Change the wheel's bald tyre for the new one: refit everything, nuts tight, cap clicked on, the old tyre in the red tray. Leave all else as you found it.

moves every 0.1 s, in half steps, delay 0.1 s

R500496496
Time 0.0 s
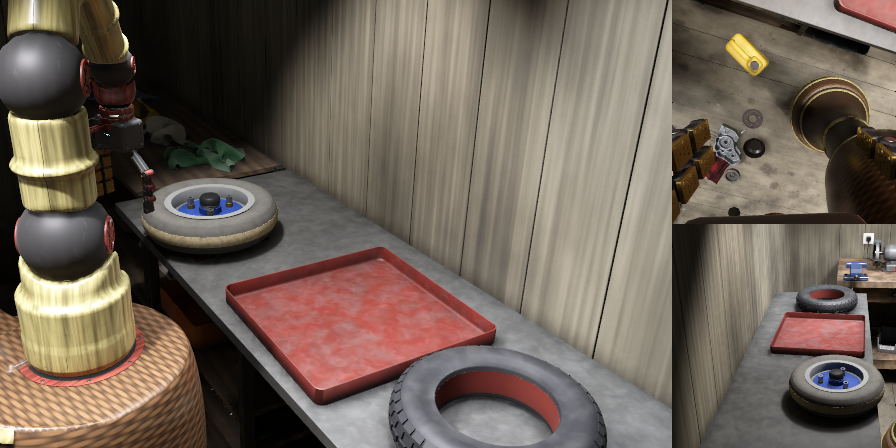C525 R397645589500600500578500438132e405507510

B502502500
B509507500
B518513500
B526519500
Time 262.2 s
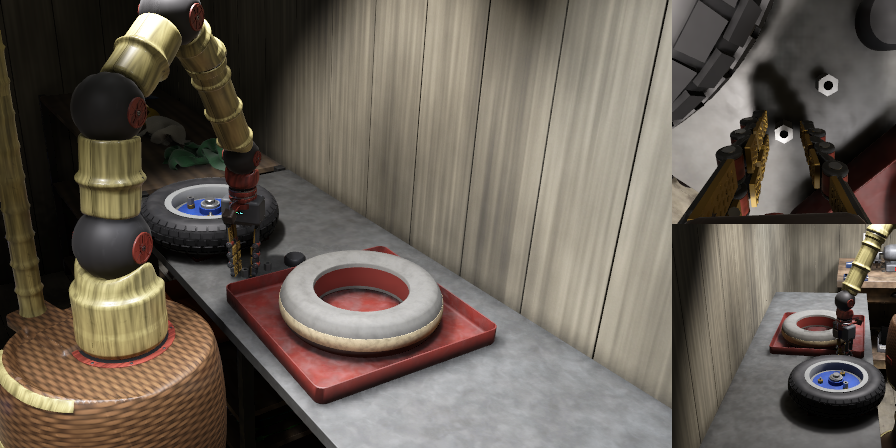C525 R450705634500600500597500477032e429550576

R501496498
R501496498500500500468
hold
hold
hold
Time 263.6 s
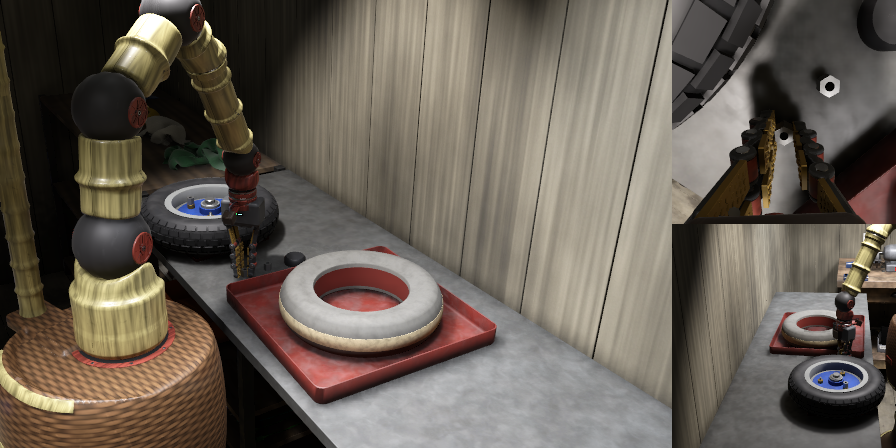C525 R450705634500600500597500477016e429550576

R500458496500498500500
R499432497500486500500
R500418496499470502500
R499412497499446502500
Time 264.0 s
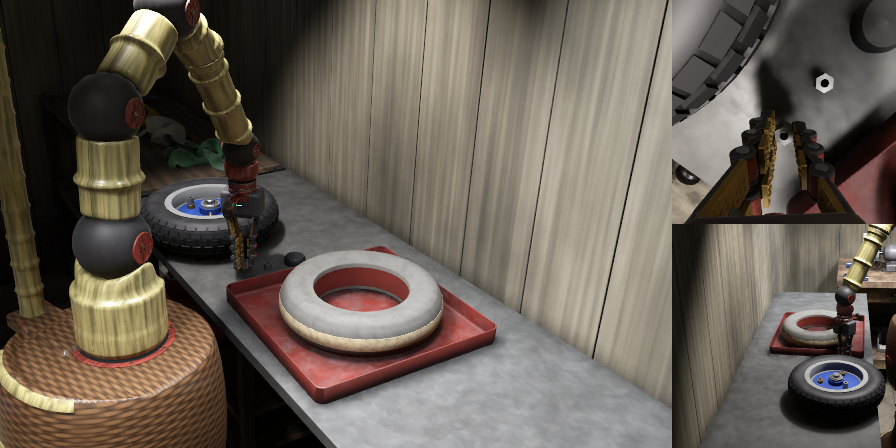C525 R450695634500600500599500484016e426544569

R500418500500424500500
R497430505500418500500
R492442509500422500500
R486454519500426500500
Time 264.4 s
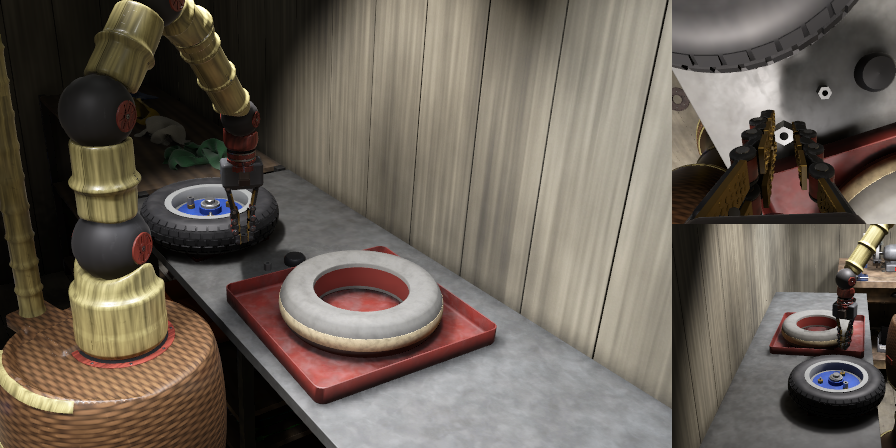C525 R449679635500600500593500537016e422538561

R481464528500428500500
R476476535500424500500
R472484542500416500500
R468490546500410500500
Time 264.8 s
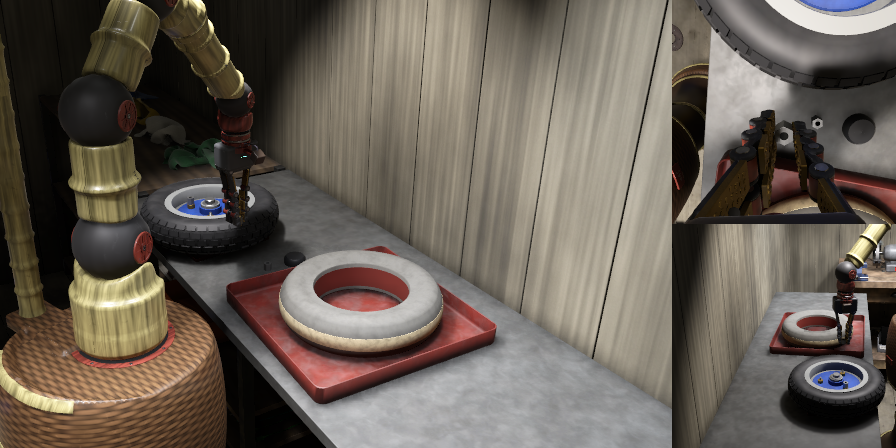C525 R445673642500600500558500582016e421538564

R465494549502406501500
R465496549502404501500
R464496551502404501500
R462496554502404501500
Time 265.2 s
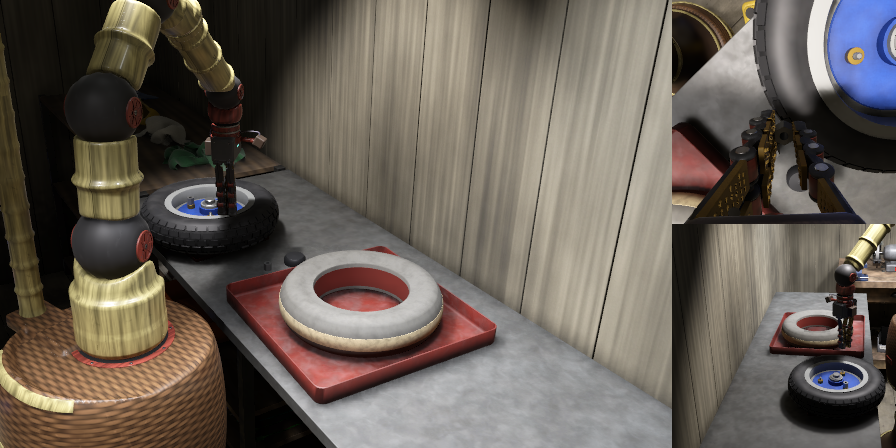C525 R438672653500600499491501600016e419541571

R463496557502404501500
R458496561502408501500
R457496563502418501500
R465496549502446501500
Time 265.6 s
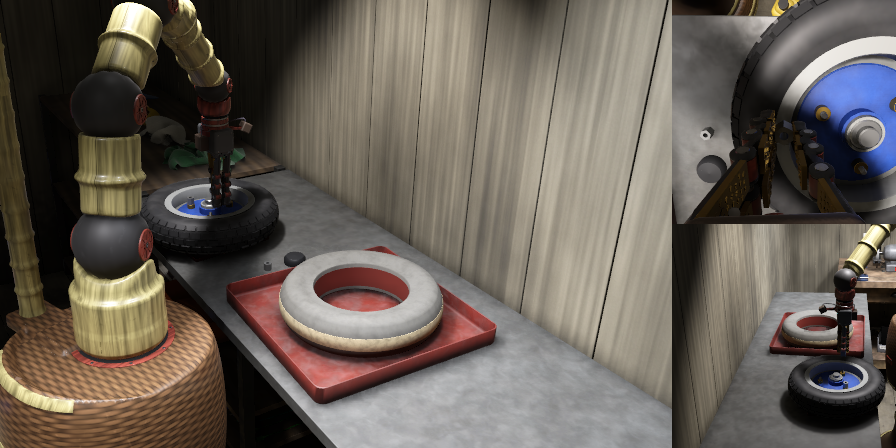C525 R429672667500600499429501571016e416545581

R476496532502474501500
R489494514
R499494502502498501500
R502496497
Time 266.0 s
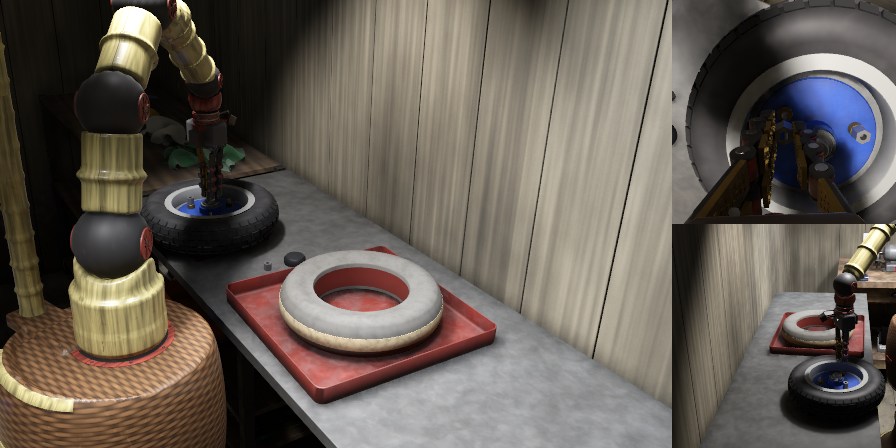C525 R424672674500600499417500556016e415547584

hold
hold
hold
R499498497
